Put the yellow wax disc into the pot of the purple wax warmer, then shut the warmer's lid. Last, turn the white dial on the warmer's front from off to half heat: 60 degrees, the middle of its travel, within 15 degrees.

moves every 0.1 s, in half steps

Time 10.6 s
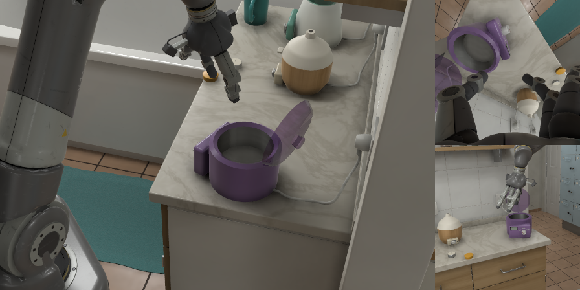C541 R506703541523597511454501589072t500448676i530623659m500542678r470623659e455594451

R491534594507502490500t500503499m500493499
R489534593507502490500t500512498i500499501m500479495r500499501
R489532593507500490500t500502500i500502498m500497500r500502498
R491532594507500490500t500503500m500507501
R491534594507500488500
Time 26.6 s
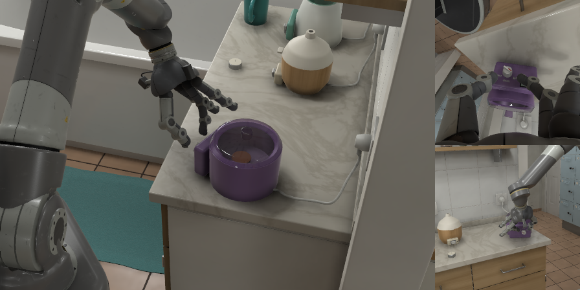C541 R492736533536584459561512578040t500467676i530623659m500530678r470623659e444618485

R513532489500500502500
R513520491
R508510495
hold
hold
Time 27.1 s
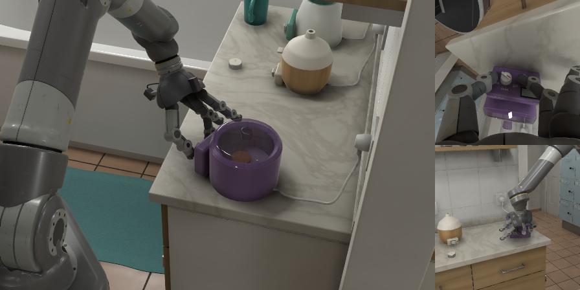C541 R494741531535584459561513578040t500467676i530623659m500530678r470623659e446620486

hold
Rt500504500m500497501
Rt500512500m500489501
Rt500505500m500496500
Rt500508498i500500499m500488496r500500499
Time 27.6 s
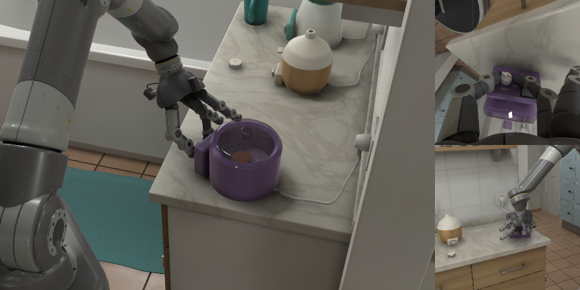C541 R494741531535584459561512578027t500474676i530623659m500524679r470623659e446620486

Rt500503500i500502498m500496500r500502498
Rt500508498i500501499m500489497r500501499
Rt500517494i500500499m500477491r500500499
Rt500527488i500496503m500464480r500496503
R500500500502500498500i500493505r500493505
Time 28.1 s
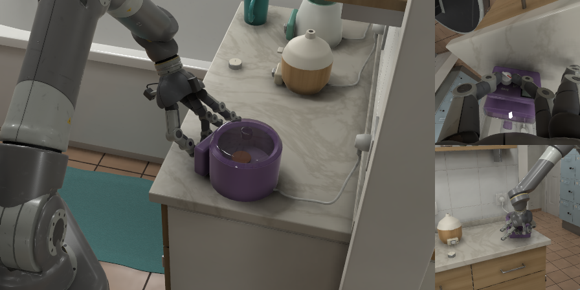C541 R494741531535584459561513578016t500477675i530617664m500517676r470617664e446620486

R500498500504500496500t500525489i500494504m500467483r500494504
R498498502511500493500t500523490i500497502m500468484r500497502
R496498500519500485500t500522491i500499500m500469485r500499500
R496498496526500480500m500470485
R494498494530500476500t500521492m500471486r500501499
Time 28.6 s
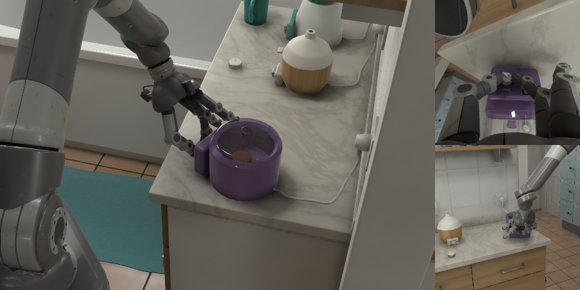C541 R494741531542585468561499579016t500478675i530605672m500517677r470607671e441615482

R494498494532500476500t500520492i500504497m500472486
R496498494530500476500t500519492m500473487
R496500494530502476500t500518493m500474488
R496500494530500476500t500517493
R496500494530500476500m500475489e422502496
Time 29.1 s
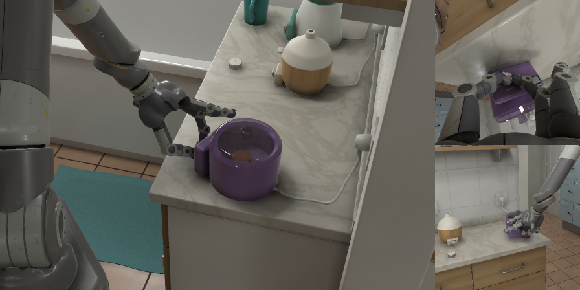C541 R493741530562578494556460572016t500478675i530602674m500517677r470603674e427609478

R496500496530500476500t500517494m500476489
R498500496530500476500t500516494
R498500496530500474500
R496502494530502474500t500516494m500477490
R496502496530502476500
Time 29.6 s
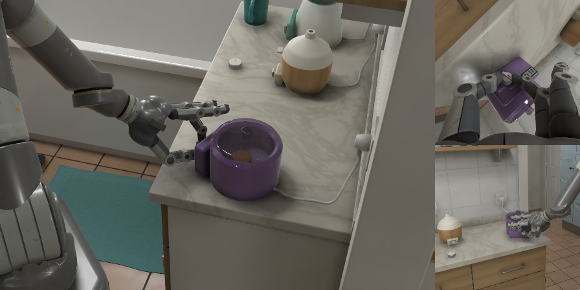C541 R493741529577563512546433559016t500478675i530602674m500517677r470603674e402616479

R498500496528500478500t500515494i500506496m500478490
R498500498517500485500m500479491
hold
R500498500502500498500t500515495
hold
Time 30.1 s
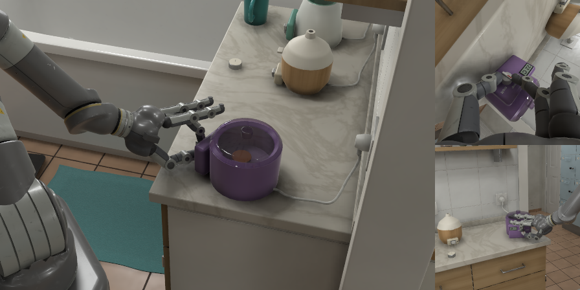C541 R492741529584550522536419546016t500478675i530602674m500517677r470603674e390625480

hold
Rt500514495m500481492
Rm500482492
R500496498t500513495m500483493
hold
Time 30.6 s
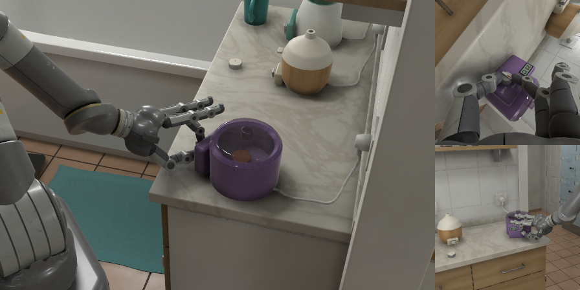C541 R492741529584550522536419546017t500477676i530602674m500517677r470603674e390625480

R500496498
hold
hold
Rm500484493
Rt500506498i500503498m500492497r500503498
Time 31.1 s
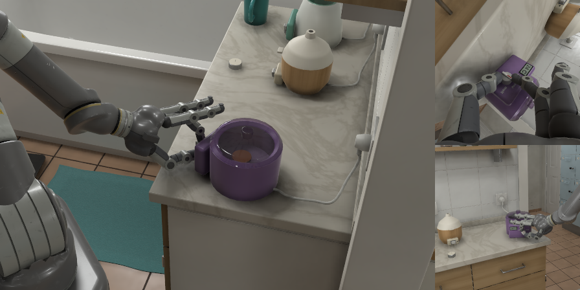C541 R492741529584550522536419546017t500477676i530602674m500517677r470603674e390625480

R500498500t500499500i500501500m500499500r500501500
R498498502t500499500m500501500
Rt500498500m500503500
Rt500498500m500505500
R496500502t500493499i500506496m500510500r500506496
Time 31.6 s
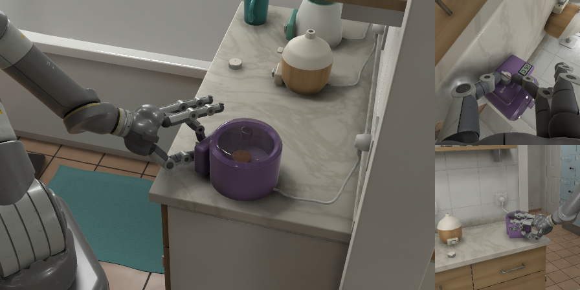C541 R492741529584550522536419546022t500474676i530603673m500519677r470603673e390625480

R492498505t500488499i500513491m500513500r500513491
R483496513t500491500m500511501
R477484518496500504500t500495500i500512491r500512491
R474466522491500507500t500499500i500511491r500511491
R476450520487500511500
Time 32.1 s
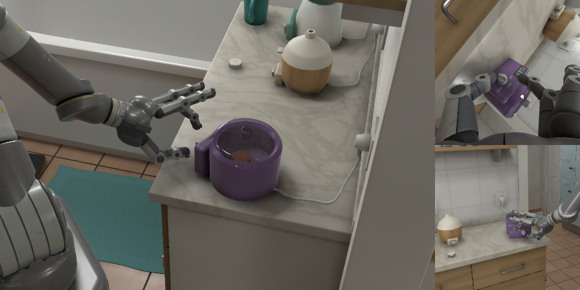C541 R488738533583551521537421548045t500464676i530617664m500532678r470617664e392619477

R481440519481500515500i500506495r500506495
R485442517481500517500
R489450513483500513500
R491466507487500509500
R496486504
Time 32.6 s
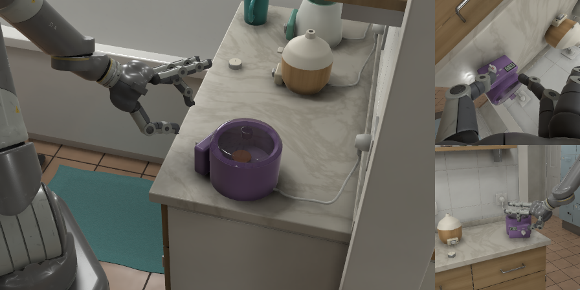C541 R483723537576564511546435560045t500464676i530625657m500533678r470625657e407604468

R500498502
hold
hold
hold
hold
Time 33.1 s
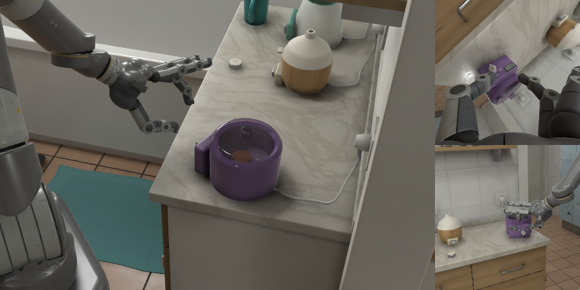C541 R482723537575565511547435560045t500464676i530624657m500533678r470625657e407604468

R502502500
hold
hold
hold
hold
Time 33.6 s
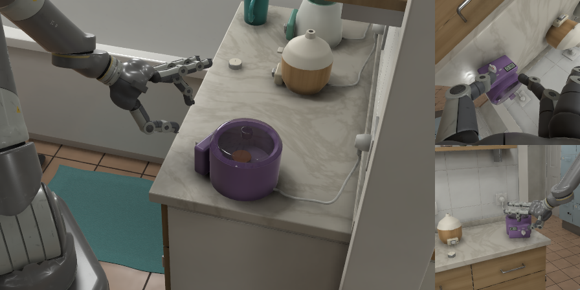C541 R483723537575565511547435560045t500464676i530624657m500533678r470625657e407604469

hold
hold
hold
hold
hold
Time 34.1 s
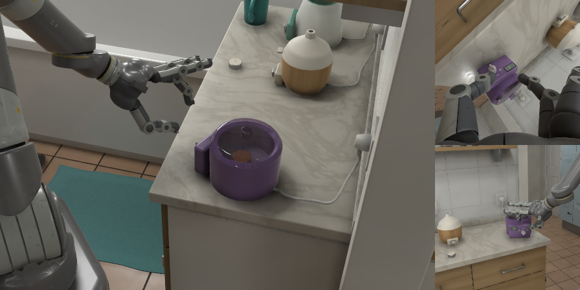C541 R483723537575565511547435560045t500464676i530624657m500533678r470625657e407604469

hold
hold
hold
hold
hold
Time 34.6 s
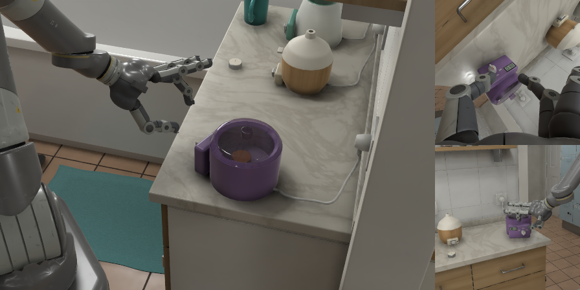C541 R483723537575565511547435560045t500464676i530624657m500533678r470625657e407604469

hold
hold
hold
hold
hold
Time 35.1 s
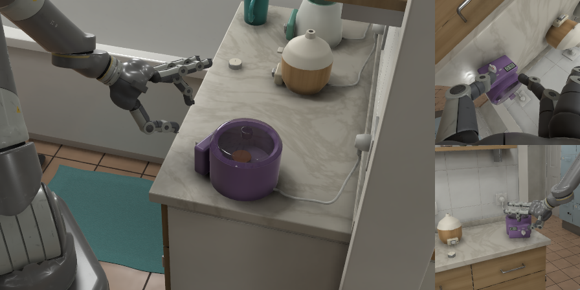C541 R483723537575565511547435560045t500464676i530624657m500533678r470625657e407604469

done
